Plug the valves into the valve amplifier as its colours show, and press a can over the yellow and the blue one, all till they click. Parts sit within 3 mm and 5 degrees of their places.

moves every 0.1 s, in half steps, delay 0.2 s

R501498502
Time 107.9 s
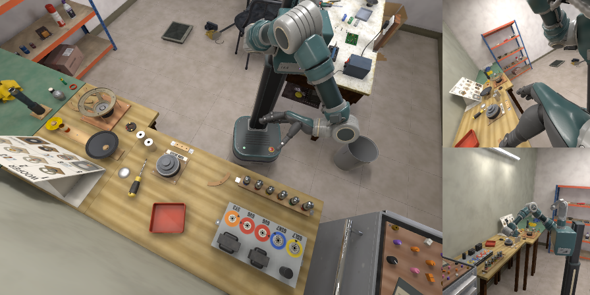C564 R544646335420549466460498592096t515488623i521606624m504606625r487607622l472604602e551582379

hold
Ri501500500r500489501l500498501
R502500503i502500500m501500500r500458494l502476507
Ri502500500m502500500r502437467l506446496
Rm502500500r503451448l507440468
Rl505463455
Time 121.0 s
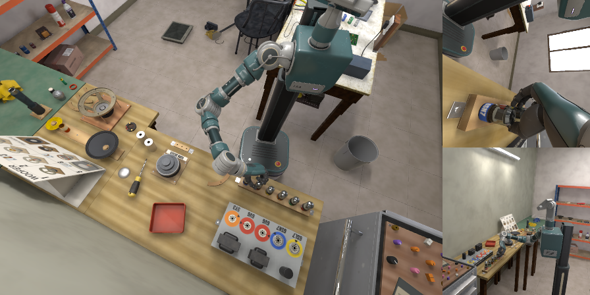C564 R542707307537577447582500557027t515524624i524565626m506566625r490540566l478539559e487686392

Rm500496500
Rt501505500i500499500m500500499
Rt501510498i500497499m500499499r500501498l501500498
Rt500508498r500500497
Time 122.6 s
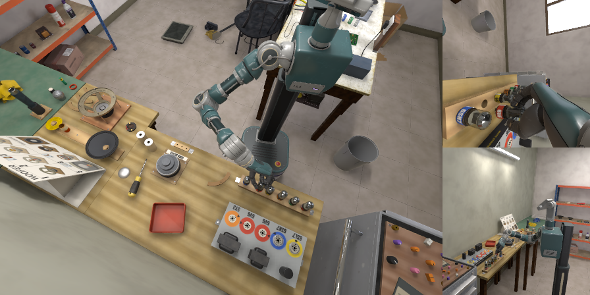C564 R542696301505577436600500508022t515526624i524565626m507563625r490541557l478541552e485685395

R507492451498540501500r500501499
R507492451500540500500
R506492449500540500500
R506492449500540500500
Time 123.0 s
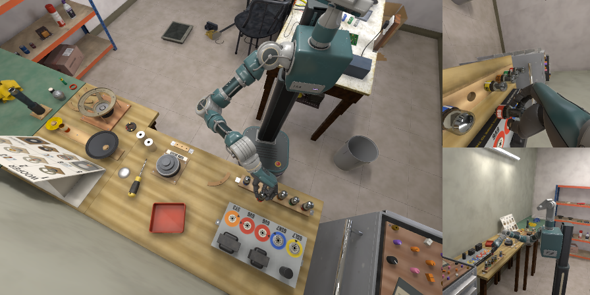C564 R542694290487577437598500479022t515526624i524565625m506562625r490542556l478542551e490687387

R506492449498540501500
R506492449498540501500
R508492448498540501500
R508492448500540500500
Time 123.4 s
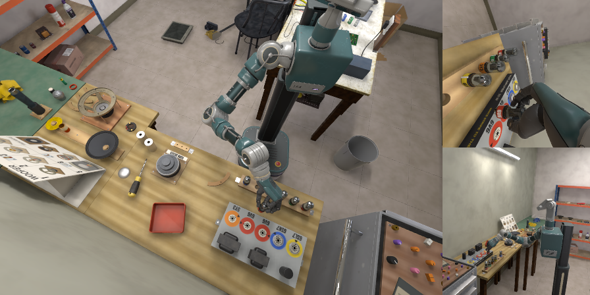C564 R542693279469577444588500452022t515526624i524565625m506562625r490542556l478542551e499689377

R506492449500540500500
R505492448500540500500
R504494451500540503500
R505496455500540503500
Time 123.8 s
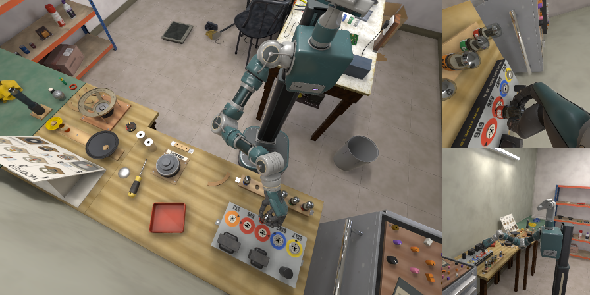C564 R543692268455577455570499429022t515526624i524565625m506562625r490542556l478542551e510689367

R506502465498540501500
R503508475500540500500
R504512486500536500500
R503514495498532501500
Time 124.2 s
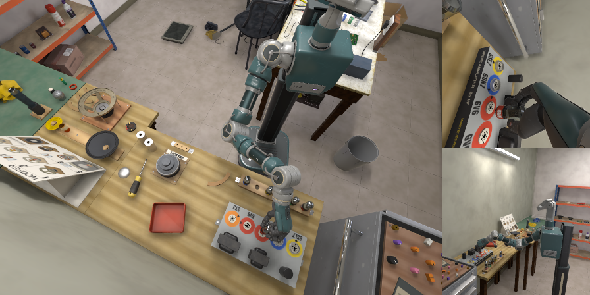C564 R543692260444577470546500411022t515526624i524565625m506562625r490542556l478542551e521687358

R503512500498524501500
R503508500501516502500
hold
hold
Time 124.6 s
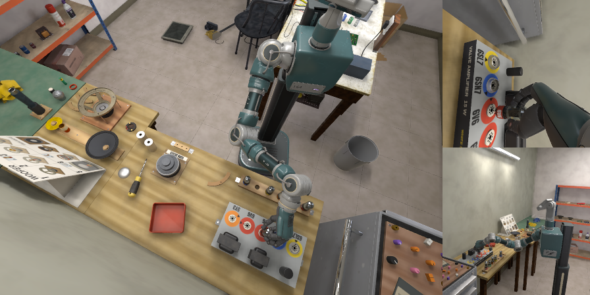C564 R543695259439577483527500404022t515526624i524565625m506562625r490542556l478542551e527687356

hold
hold
R501500502499500498500
R500500503498504494500
R498500504500510490500
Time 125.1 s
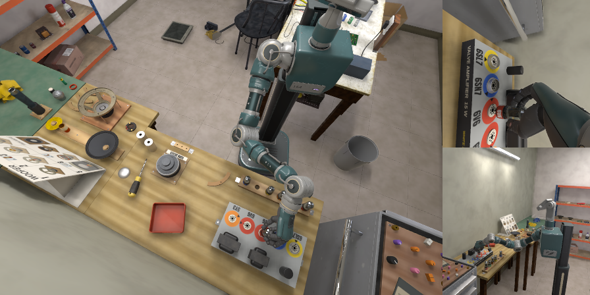C564 R543695259438577484525500403022t515526624i524565625m506562625r490542556l478542551e527687355

R498500504500512487500
R497502502497512487500e498496497
R500504503498508491500
R500506503e488492497
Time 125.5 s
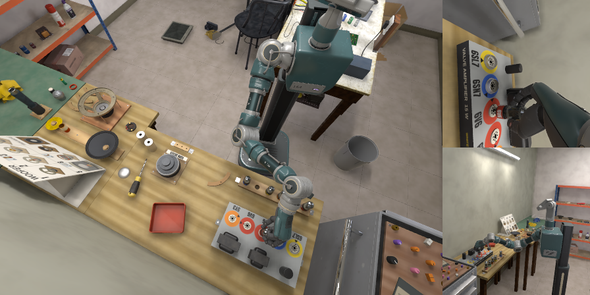C564 R542696259444582488518497402022t515526624i524565625m506562625r490542556l478542551e528687355

R502508503
R501508502
R503510500
R503510500t500508498i499494498m500497498r500501500
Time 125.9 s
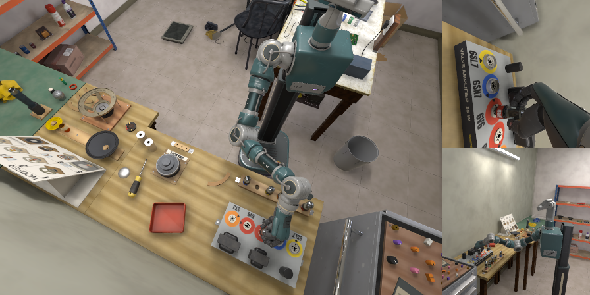C564 R542697259445583488516497401022t515526624i524565625m506562625r490542556l478542551e526687356

R502510503
R502508503t501509498m500497499
R501504502i499495499
hold
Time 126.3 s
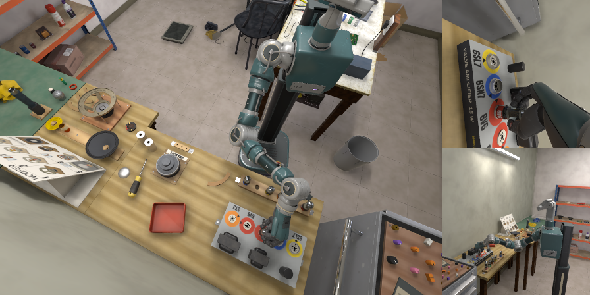C564 R542699259445583488516497401023t514526624i524564625m506562624r490543556l478542551e526688356

Rt502511498i499494499m500496499
Rt503512497i499493498m500495498
Rt503517496i498491498m500493498
R501506502t504527491i498486495m500488495r500500501l501500501
R501512502t505533488i497483494m500486494
R501516502t505533487m500486493r499500500
R501518502t506533487i497483494m499485493
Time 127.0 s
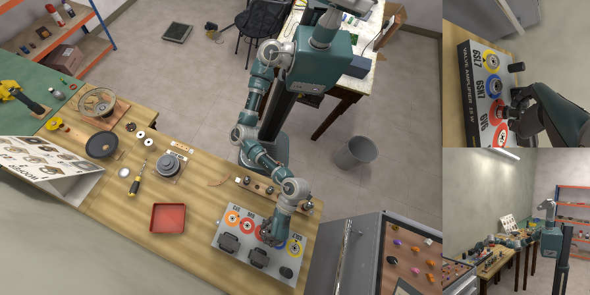C564 R542700259445583488516496401021t514527624i524564625m506561625r490543557l478542551e526688356

R501522502r500500499l500500499
R500524503
R500528503
R500530503t506533487
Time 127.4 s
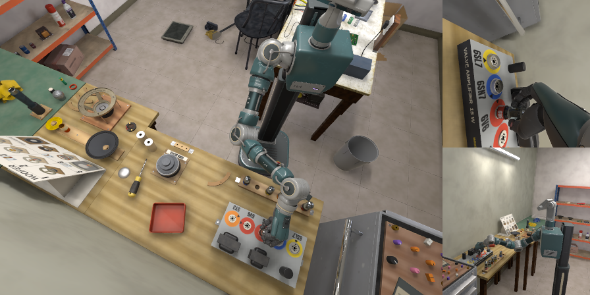C564 R542700259445583487516496401020t512527624i522564625m505561625r490543556l478542551e526688357

R498532501
R498530501
hold
hold
